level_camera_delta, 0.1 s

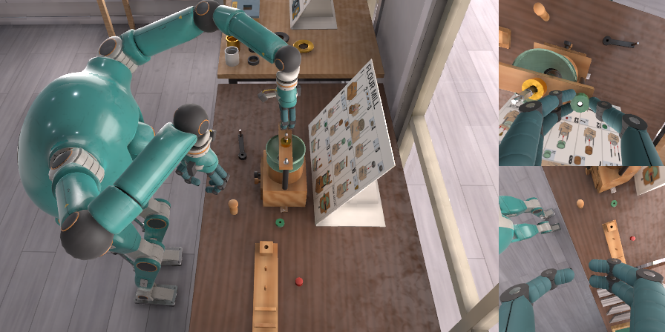R -143 875 627, 0 100 0, 95 0 -33, 19, tips 0 -19 129, 12 17 131, -12 17 130. L 77 978 944, 0 100 -2, -18 2 98, 18, tips 0 18 145, 12 -17 146, -12 -19 146. Base. Camera 1221, -3 79 62, 100 3 0

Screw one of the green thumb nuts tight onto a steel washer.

R500500500t500500500i500500500m500500500 L501500500500544500485t500487495i500509497m500510496 B500500500
